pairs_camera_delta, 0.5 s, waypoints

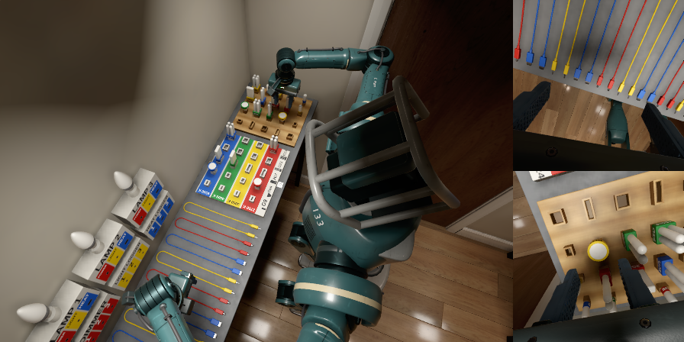R 105 -269 1181, 4 48 87, -92 -31 21, 47. L -183 337 750, 4 48 87, 27 -85 46, 110. Base. Camera 1045, -4 -48 -87

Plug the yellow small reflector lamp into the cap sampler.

R: position x=+4 y=+40 z=+70 rotation rx=+0.4 ry=+0.0 rz=-0.6 | L: position x=+0 y=+0 z=+0 | base forward=+0 left=+0 turn_left=+0.0
